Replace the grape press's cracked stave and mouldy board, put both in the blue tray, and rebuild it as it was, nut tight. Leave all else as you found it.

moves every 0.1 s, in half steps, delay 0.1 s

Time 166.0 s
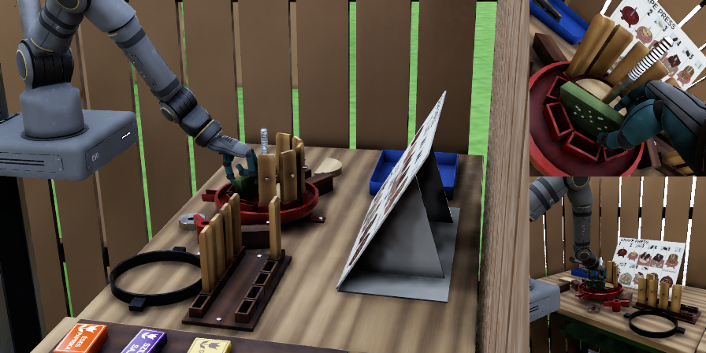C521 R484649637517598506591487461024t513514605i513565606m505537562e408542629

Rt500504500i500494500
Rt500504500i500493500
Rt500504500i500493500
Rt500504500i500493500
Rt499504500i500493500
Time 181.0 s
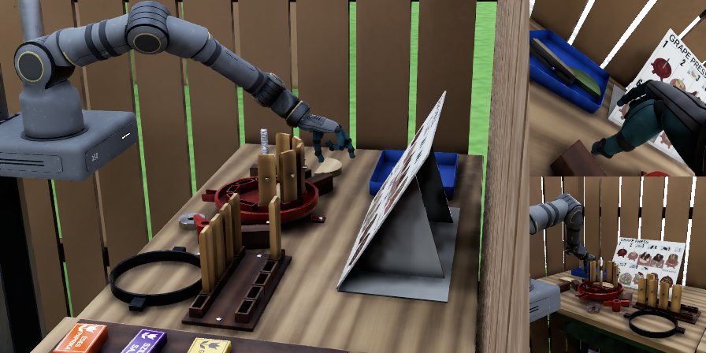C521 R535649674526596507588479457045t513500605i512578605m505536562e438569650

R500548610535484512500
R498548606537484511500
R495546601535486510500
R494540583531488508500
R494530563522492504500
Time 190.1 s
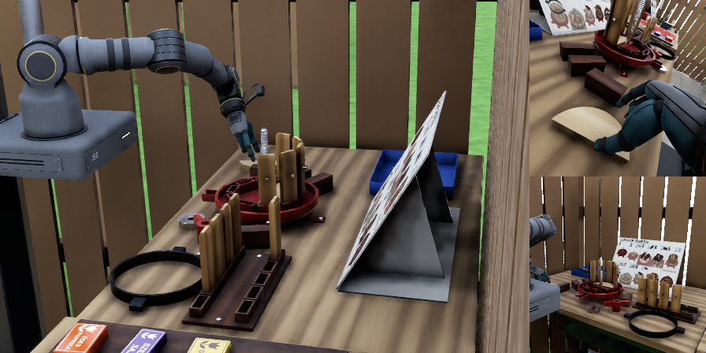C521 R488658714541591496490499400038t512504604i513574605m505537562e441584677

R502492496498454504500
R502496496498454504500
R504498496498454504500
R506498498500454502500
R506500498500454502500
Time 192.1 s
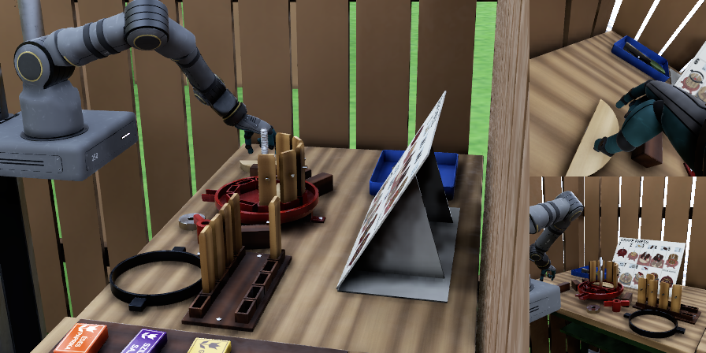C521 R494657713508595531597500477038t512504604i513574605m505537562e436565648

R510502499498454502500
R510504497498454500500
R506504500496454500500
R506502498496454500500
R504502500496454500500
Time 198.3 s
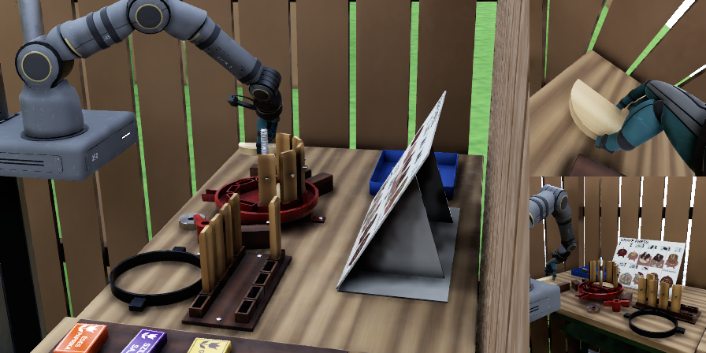C521 R493650707480598506545504589031t513508605i512566605m505537553e433553662

R463452408496544504500t499518498m500501499
R461458399496544504500
R462466390494544504500
R462474384496544504500
R461482378496544506500
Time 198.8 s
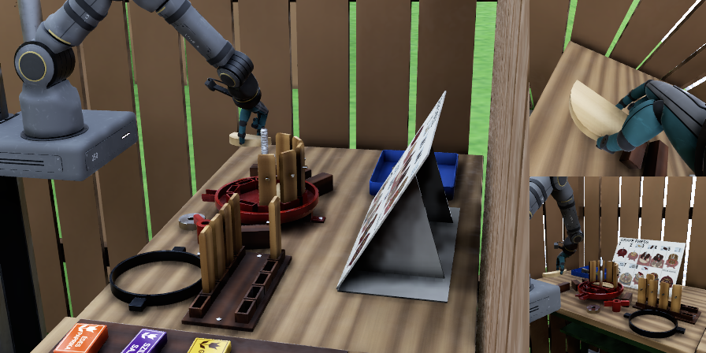C521 R485639685480598509572508569031t511508605i512566605m505538553e420538654

R463490374496544506500
R467498372496544506500t502518498i502483497
R471504374496544504500
R477512379498546504500
R484518387498546504500
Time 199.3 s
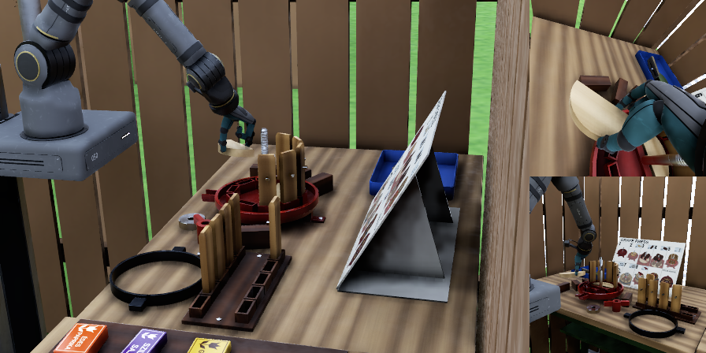C521 R477638658480597514591512540031t511508605i512566605m505538553e411533648

R491524398498544504500
R500528410498544504500
R509530427498544504500e515516487
R520532442500544504500e522518492
R530534466500544502500e526520498
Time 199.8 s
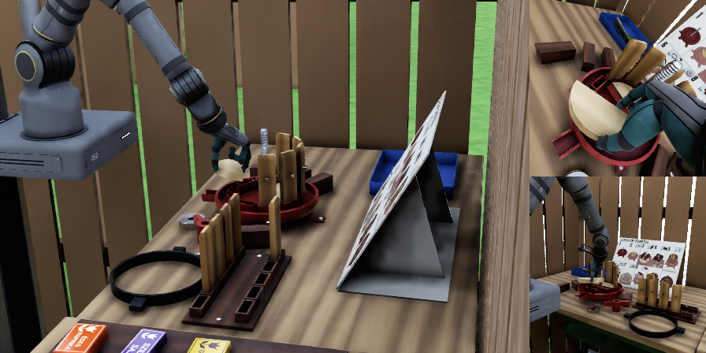C521 R477643636484596521599516504031t511508605i512566605m505538553e412536643

R537532483498544502500
R538526501498542502500
R535520510500536502500
R523512510500524500500
hold
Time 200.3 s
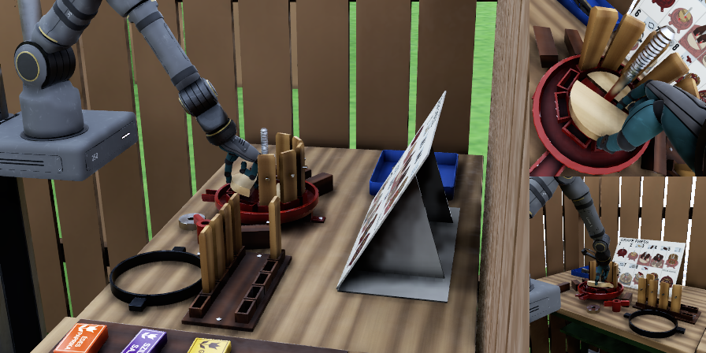C521 R484648635488596525596518477031t511508605i512566605m505538553e418539646

Rt503518498
hold
hold
R504512498508500499500
R508522495514502499500
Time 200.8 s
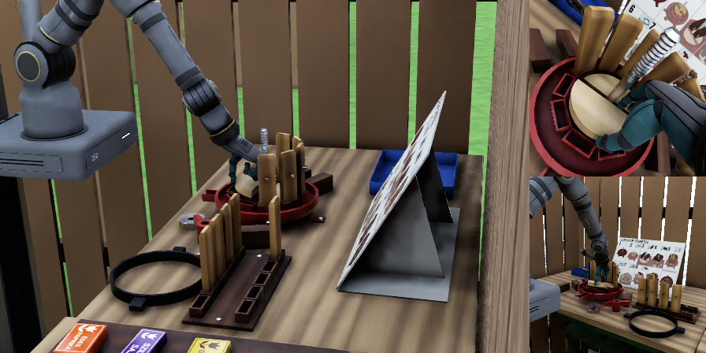C521 R485649636489596525595517474031t513508605i512566605m505538553e418540645

R508530495514502499500
R506528498
R504520500
hold
hold
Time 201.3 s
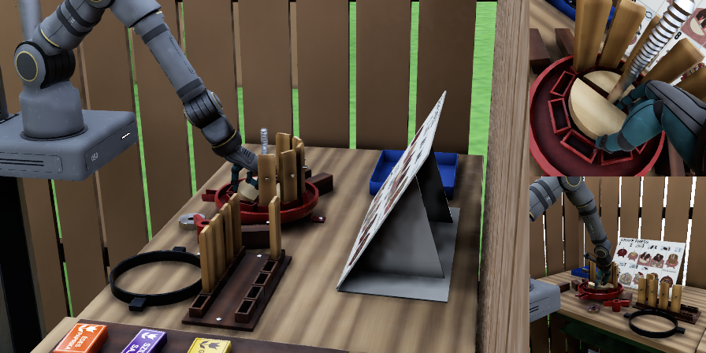C521 R486653636490594531595519474032t512507605i513565605m505538553e420544641

hold
Rt501510499i501493499
Rt500501500i500501500
Rt500499500
Rt500499500i500502500
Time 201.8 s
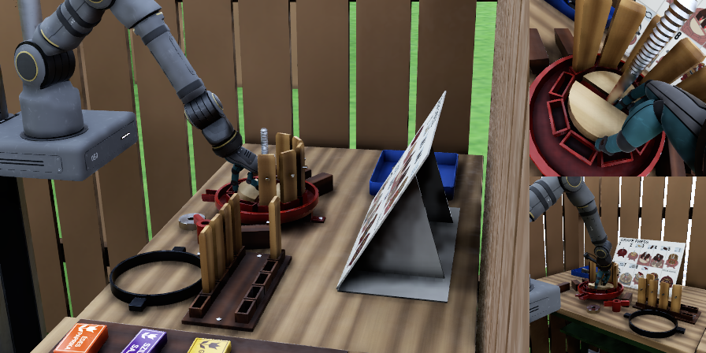C521 R487654636490594531595518474034t512505604i513566605m505538553e420544641

Rt500499500i500503500
Rt500498500i500504500
Rt501497500i500506500
Rt500499500i499507500
Rt500501500i499507500
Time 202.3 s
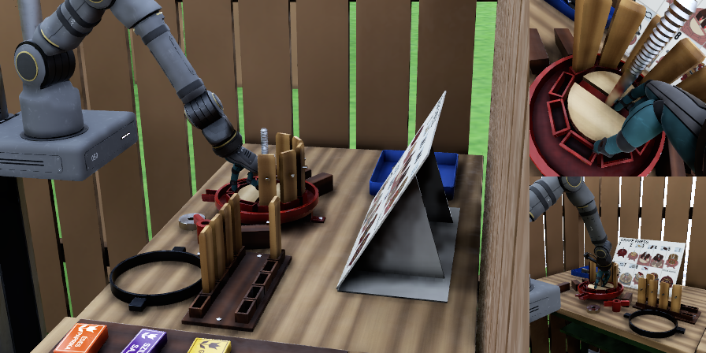C521 R487653636490594531595518474039t512502604i513569605m505538553e420544641

Ri500507500
Ri500506500
Ri500506500
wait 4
Ri499504500
hold
R496494500
R492472501
R482446499m500500501
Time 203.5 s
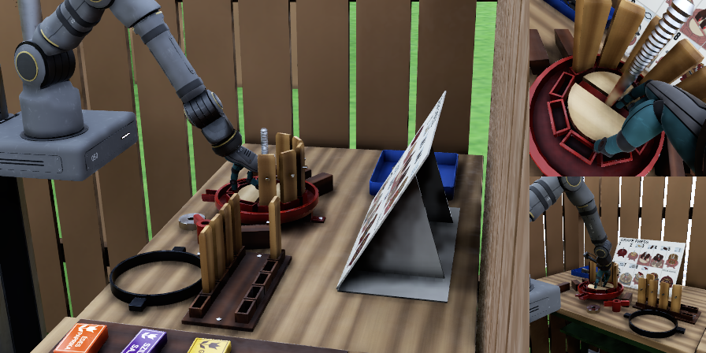C521 R486652636490594531595519474040t512503604i512575605m505538553e419542642

R470424494t500501500m500499504
R462426499i501499500m500498506
R467440510t501501500m500499506
R479462520m500500505
R491482515m500500504
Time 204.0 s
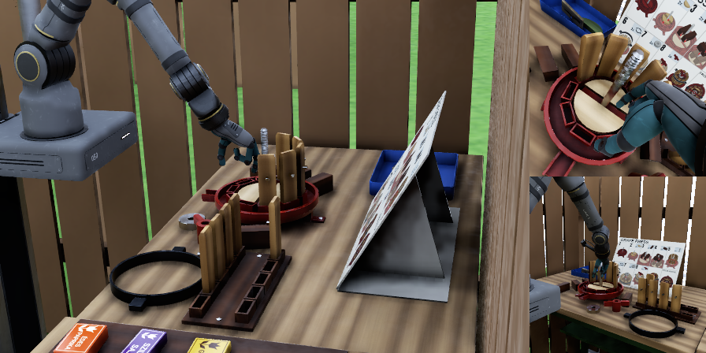C521 R480637637490594531595518474038t513504604i513574605m505536560e410532649

R496496506
hold
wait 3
Rt500498501i500502501m500500504
Rt500494500i503507500m499504519
Rt500489500i505512500m499524537
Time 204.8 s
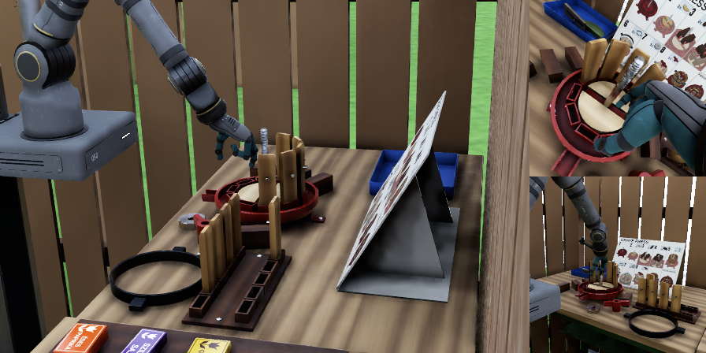C521 R479636638490594531595519474040t513503605i513576606m505536565e410531650

Rt500488499i505512499m500544537
Rt500491498i504507498m501547522
Ri503503499m501530506
Rm501515500
hold
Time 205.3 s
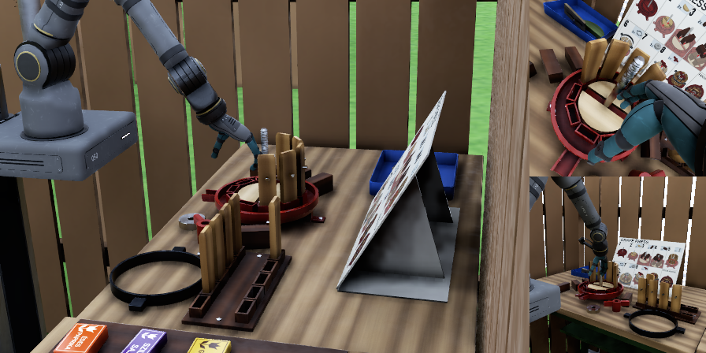C521 R479636638490594531595519474081t513490603i520589604m505585605e410531650

hold
hold
Rm500501500
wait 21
R498502500496486498500t500503501i500497501m500499500
R494500502490470499500t500512501i500490501m500493500
